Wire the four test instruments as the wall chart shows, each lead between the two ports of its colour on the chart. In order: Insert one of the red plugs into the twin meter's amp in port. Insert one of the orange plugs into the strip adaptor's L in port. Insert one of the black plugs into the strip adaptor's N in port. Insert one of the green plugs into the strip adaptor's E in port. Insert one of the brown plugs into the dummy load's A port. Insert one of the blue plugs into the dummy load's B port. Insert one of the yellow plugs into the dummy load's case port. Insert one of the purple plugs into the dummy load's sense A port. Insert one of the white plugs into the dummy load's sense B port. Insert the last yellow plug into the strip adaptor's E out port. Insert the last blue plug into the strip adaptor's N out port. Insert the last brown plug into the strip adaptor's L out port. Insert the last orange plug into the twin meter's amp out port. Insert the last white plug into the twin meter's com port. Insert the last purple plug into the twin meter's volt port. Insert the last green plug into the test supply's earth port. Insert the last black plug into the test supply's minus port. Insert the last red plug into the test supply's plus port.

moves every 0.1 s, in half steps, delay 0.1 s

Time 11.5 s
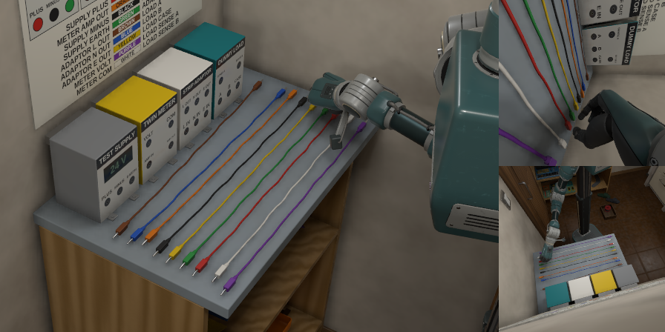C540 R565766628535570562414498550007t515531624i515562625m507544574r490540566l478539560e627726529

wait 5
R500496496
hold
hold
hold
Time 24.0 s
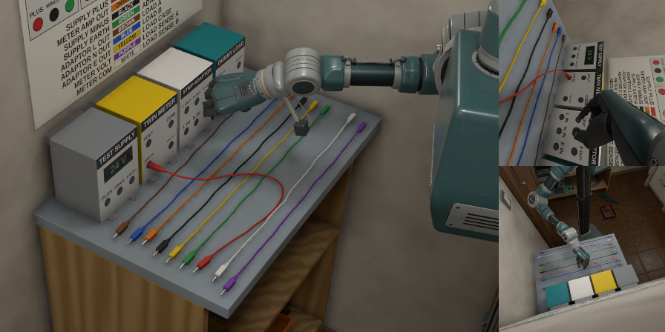C540 R504747597468571563408492462009t515530624i515564625m506544570r490541564l478540558e622706567

R572510595501564506500m500500502
R571514597501564502500t500502500i500498500m500500504r500499502l501500501
R570516600501564497500t501506499i501495499m500500502r500499501
R570520600501562493500t500501500i500499500m500500502
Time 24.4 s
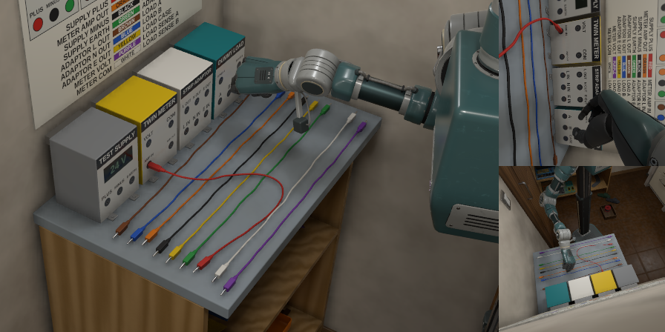C540 R518748615492571570401488500007t515531624i515563625m506544573r490540566l479540559e622717554

R570528600499558489500
R567536597499554487500
R556548580497544488500
R543560560498534490500
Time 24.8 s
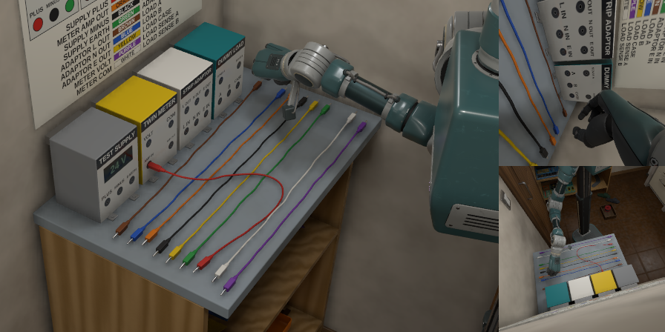C540 R533753636525570567408495539006t515531624i515562625m506544574r490540566l479540559e612724549

R529562535499522494500
R518552516
R511534504
R504516500500500500500
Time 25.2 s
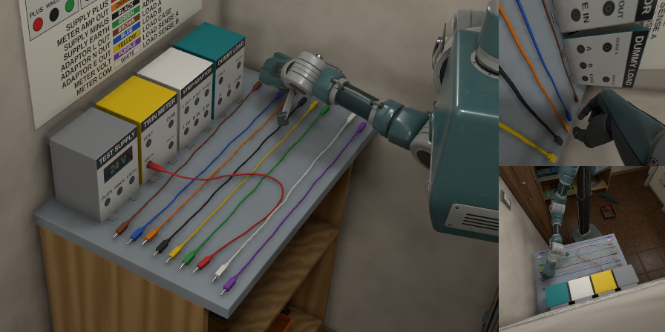C540 R539765643535570562414499550007t515531624i515562625m506544574r490540566l479540559e605725548

hold
R499502498
hold
hold
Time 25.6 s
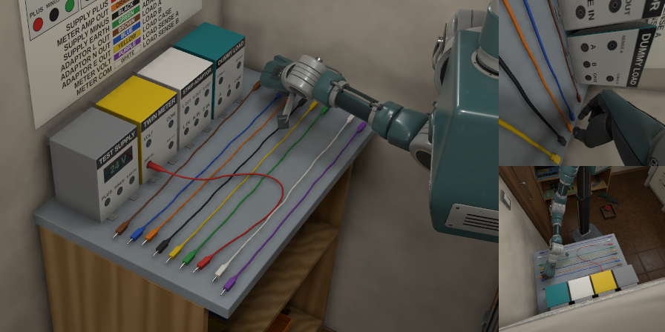C540 R539766644536570562414499550007t515531624i515562625m506544574r490540566l479540559e604726548

R502510495
R503524492
R502530495
R503524503501498502500
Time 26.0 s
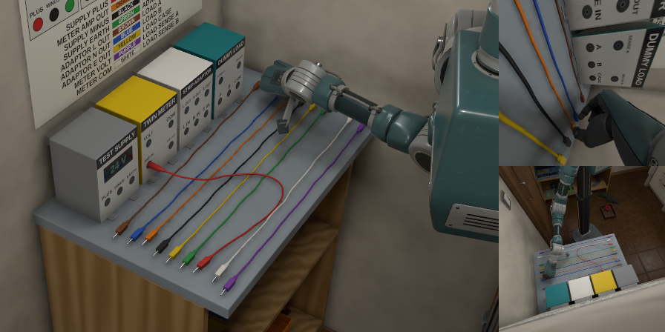C540 R539770643535570562414499550007t515531624i515562625m506544574r490540566l479540559e604726547

R511514515
R521506528
R521498532
R518500525
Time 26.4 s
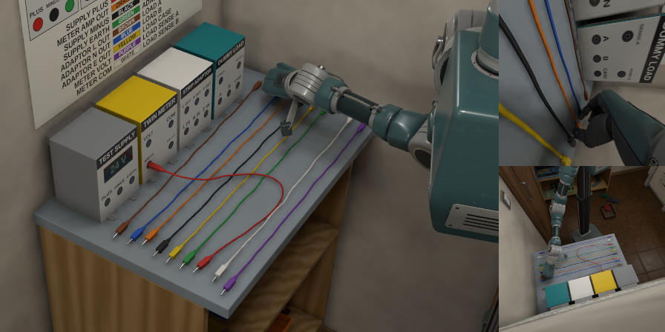C540 R542773647535570563413498550007t515531624i515562625m506544574r490540566l479540559e604725548

R510500513
R504502505
hold
hold
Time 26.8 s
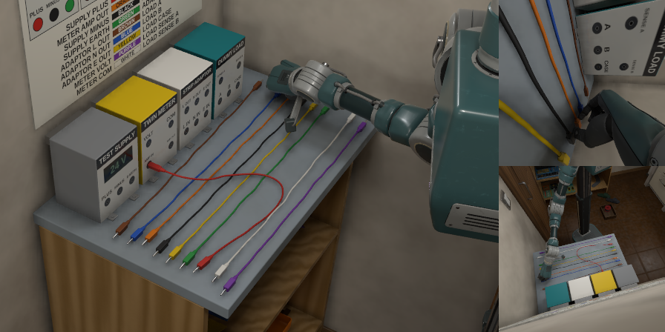C540 R543773651535570563413498550007t515531624i515562625m506544574r490540566l479540559e604724551

hold
Rt500505500i501496500
hold
Rt500505500i500495500
Rt500505500i500496500
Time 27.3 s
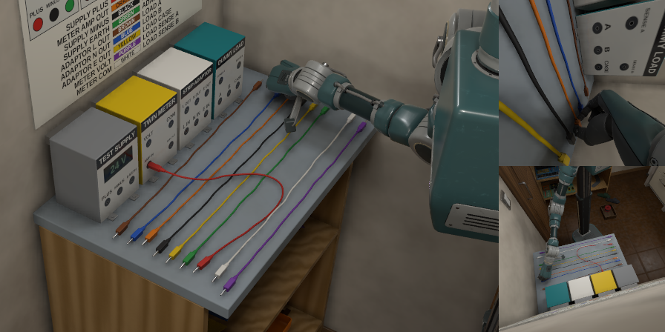C540 R543773651535570563413498550001t515535625i516559626m506544574r490540566l479540559e604724551

Rt500503499i500497499
Rt501509497i501492497m500500498r500500498l500500499
Rt502514494i503486494m500500497r500500497l500500497
Rt502515494i503486494m500500497
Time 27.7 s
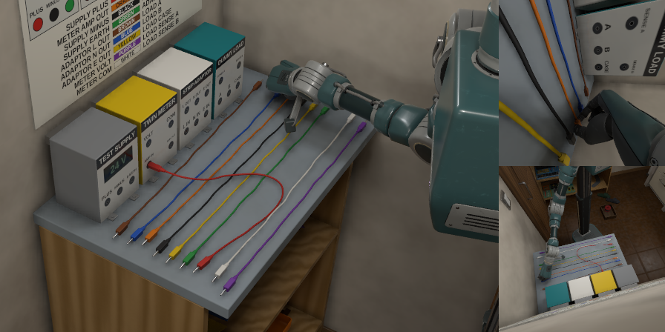C540 R543773651535570563413498550000t515536624i516558625m507544573r490540565l479540559e604724551

Rt501516494i502485494m500500497r500500497l501500498
Rm500500497r500500497l501501498
Rt502515495m500500497l500501498
Rm500500497r500500497l500500498
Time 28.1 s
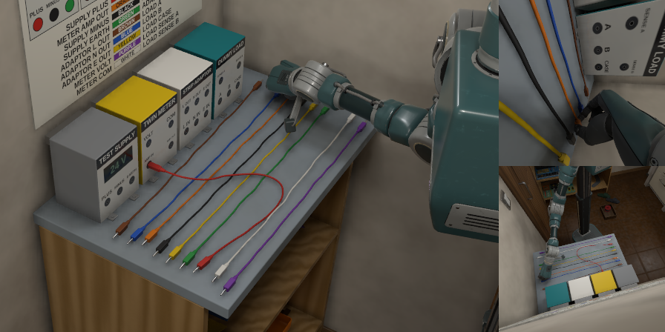C540 R543773651535570563413498550000t514537624i516558625m507544569r491540561l479540555e604724551

Rm500500497l500500498
Rm500500497r500501497l500500498
hold
R503498497m500500497l500501498
Rr499501499
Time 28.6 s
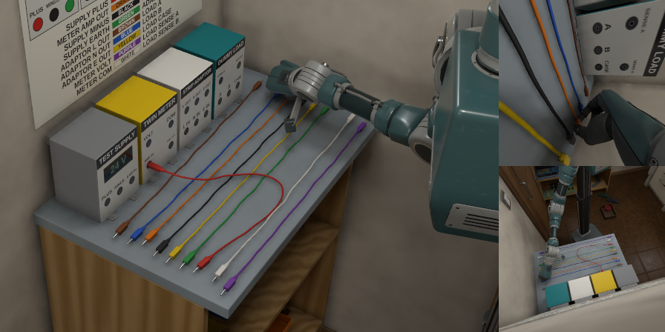C540 R543773651535570563413498550000t515537624i516558625m507544565r491541557l479540552e604724551

hold
R501496497
Rm500501499r500501499
R501492497
R504462494497498499500
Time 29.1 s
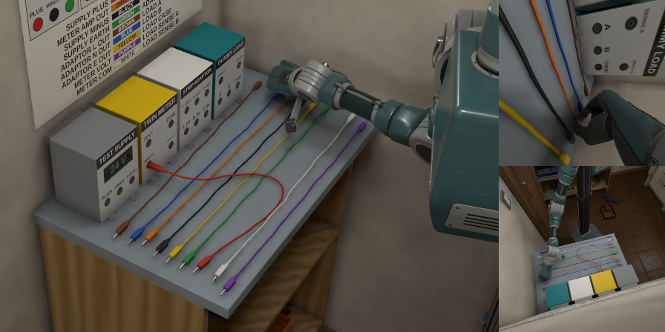C540 R543773650535570563413498550000t515537624i516558625m507545563r490542557l478541551e604724551

R506424489493494494500
R509388481483480488500
R509376467473468479500
R503372454468460473500
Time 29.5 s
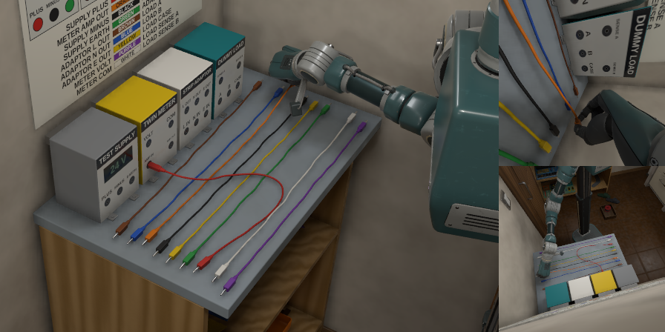C540 R544756648533573560409507541000t515537624i516558625m507545563r490542556l478541551e616715560

R495382441467456467500
R480400419471454465500
R466422401478452466500
R454448387486448469500
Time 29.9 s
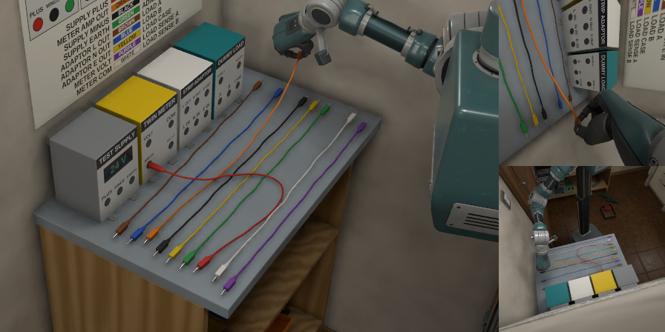C540 R542735634533577555406534508000t515537624i516558625m507545563r490542556l478541551e621698574

R445470380491446476500
R441490377498442486500
R441506382501440497500
R443526390502440508500
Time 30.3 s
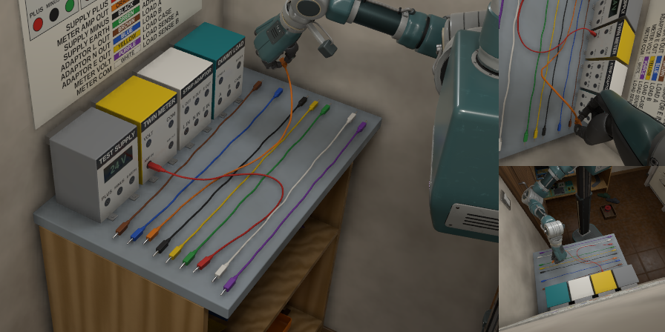C540 R530730610520575563417547471000t515537624i516558625m507545562r490542556l478541551e618693578

R444544402501440517500e510528478
R445568424500442524500e520538467
R449588446498444529500e524536465
R452608467493446532500e518526472
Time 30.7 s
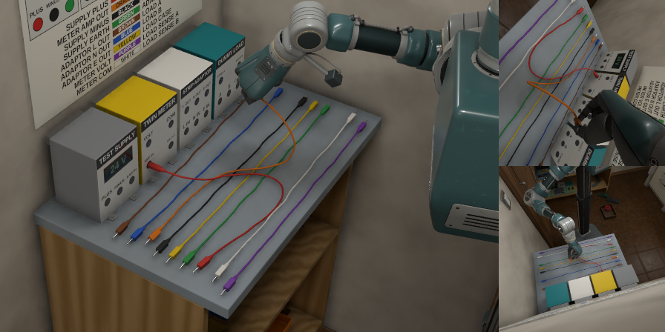C540 R517741592484574565431538439000t515537624i516558625m507545562r490542556l478541551e621700573

R452614482491450533500e500518485
R448598502493462528500e473518495
R442570518496476520500
R443536524496488511500
